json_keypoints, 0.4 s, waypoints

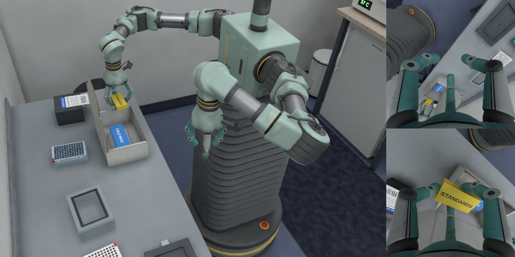R 521 -186 950, 0 0 -100, -7 100 0, 49, tips 0 -32 146, 28 16 146, -28 16 146. L 379 342 1111, 0 0 -100, 40 92 0, 49, tips 0 32 147, 28 -16 147, -28 -16 146. Base. Camera 737 1014 1842, -32 -68 -66, -92 39 4
{"right": {"points": [521.4, -185.7, 1069.8, 523.8, -220.5, 949.9, 519.0, -152.1, 949.6], "thumb": [0.0, -31.6, 146.2], "index": [28.4, 16.2, 146.1], "middle": [-28.2, 16.2, 146.3]}, "left": {"points": [379.6, 342.5, 1230.8, 393.0, 373.9, 1110.7, 365.7, 310.8, 1110.9], "thumb": [0.0, 32.5, 146.6], "index": [28.1, -16.4, 146.9], "middle": [-27.8, -16.2, 146.3]}, "base": [0.0, 0.0, 0.000]}

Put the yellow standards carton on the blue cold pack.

{"right": {"points": [537.7, -78.9, 1057.7, 537.2, -105.9, 937.7, 537.7, -52.3, 937.6], "thumb": [0.0, -25.3, 144.5], "index": [19.8, 11.4, 143.4], "middle": [-20.6, 12.1, 143.7]}, "left": {"points": [379.5, 343.4, 1230.6, 393.0, 374.8, 1110.5, 365.7, 311.6, 1110.7], "thumb": [0.0, 32.5, 147.2], "index": [28.4, -16.7, 147.0], "middle": [-28.2, -16.8, 147.0]}, "base": [-0.1, 0.0, 0.000]}
